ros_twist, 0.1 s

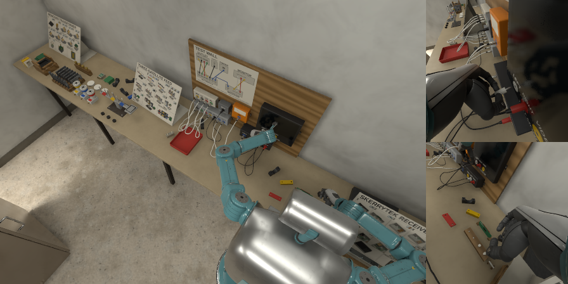R 399 -73 202, -12 18 -98, 91 41 -4, 11, tips 18 29 106, 18 65 107, 6 44 74. L 612 385 152, 51 -16 -85, 12 -96 26, 0, tips 18 -35 106, 20 -56 108, 6 -46 62. Base. Camera -259 152 1418, 44 30 -84, 57 -82 1

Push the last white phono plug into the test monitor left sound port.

right_twist: {linear: {x: 0.000, y: 0.000, z: 0.000}, angular: {x: 0.00, y: 0.00, z: 0.00}}
right_gripper: {position: 0.011}
right_thumb: {thumb_x: 0.000, thumb_y: 0.000, thumb_z: 0.000}
right_index: {index_x: 0.000, index_y: 0.000, index_z: 0.000}
right_middle: {middle_x: 0.000, middle_y: 0.000, middle_z: 0.000}
left_twist: {linear: {x: 0.011, y: -0.016, z: 0.011}, angular: {x: 0.00, y: 0.00, z: 0.00}}
left_gripper: {position: 0.000}
left_thumb: {thumb_x: 0.000, thumb_y: 0.000, thumb_z: 0.000}
left_index: {index_x: 0.000, index_y: 0.000, index_z: 0.000}
left_middle: {middle_x: 0.000, middle_y: 0.000, middle_z: 0.000}
cmd_vel: {linear: {x: 0.000, y: 0.000}, angular: {z: 0.00}}
